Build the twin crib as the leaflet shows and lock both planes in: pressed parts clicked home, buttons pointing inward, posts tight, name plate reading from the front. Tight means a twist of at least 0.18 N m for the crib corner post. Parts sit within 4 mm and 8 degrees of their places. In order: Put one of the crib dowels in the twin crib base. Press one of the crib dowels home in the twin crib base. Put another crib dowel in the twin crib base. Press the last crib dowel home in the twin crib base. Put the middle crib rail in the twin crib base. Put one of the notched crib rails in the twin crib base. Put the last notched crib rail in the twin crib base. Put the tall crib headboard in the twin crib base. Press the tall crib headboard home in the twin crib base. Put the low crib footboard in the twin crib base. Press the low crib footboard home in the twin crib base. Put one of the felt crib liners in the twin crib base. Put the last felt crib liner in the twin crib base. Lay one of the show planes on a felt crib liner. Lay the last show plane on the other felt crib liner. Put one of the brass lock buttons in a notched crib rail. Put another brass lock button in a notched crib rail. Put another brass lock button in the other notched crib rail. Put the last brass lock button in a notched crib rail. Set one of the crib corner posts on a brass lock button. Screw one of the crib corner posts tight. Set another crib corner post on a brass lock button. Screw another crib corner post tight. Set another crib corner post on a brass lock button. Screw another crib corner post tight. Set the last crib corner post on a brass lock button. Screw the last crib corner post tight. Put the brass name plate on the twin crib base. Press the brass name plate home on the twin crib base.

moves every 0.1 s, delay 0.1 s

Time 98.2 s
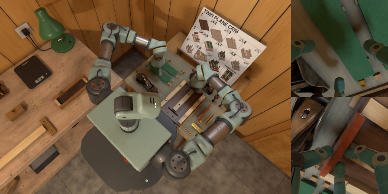C567 R578768379506599510431512429021t500481647i516509646m484509647e597691308 L517772413500600499570500572080t500548647i542476647m459476647e450692421

Ri501500500
R500498499499500501500
R500495499494500503500i499500500
R501491500490500506500
R501487501491500505500
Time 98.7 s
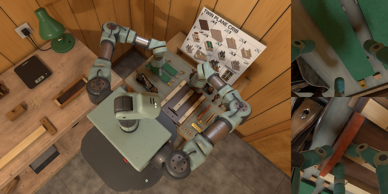C567 R578768379504600506431507428025t500480647i518510647m482510647e597691309 L517772413500600500570500572080t500548647i542476647m459476647e450693421

R502486501
R502489500
hold
R500497498
hold
